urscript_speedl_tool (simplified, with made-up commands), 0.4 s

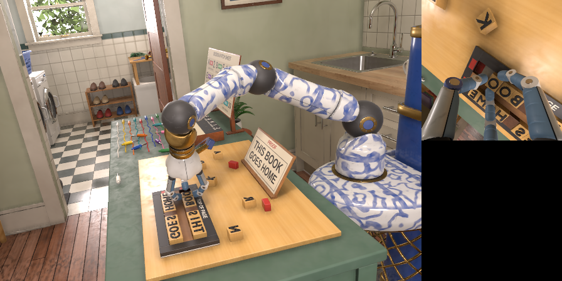R -112 435 801, -8 92 37, 20 38 -90, 25, tips 0 -17 145, 21 9 146, -21 7 146. Base. Camera 480, -4 35 94, 99 11 0

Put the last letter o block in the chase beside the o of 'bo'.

speedl(in_tool([0.003, -0.002, -0.003, 0.00, 0.00, 0.00]), a=5)
rq_move(180)
set_thumb([0.000, -0.027, 0.007])
set_index([0.034, 0.018, 0.007])
set_middle([-0.034, 0.018, 0.007])
set_base([0.000, 0.000, 0.000])
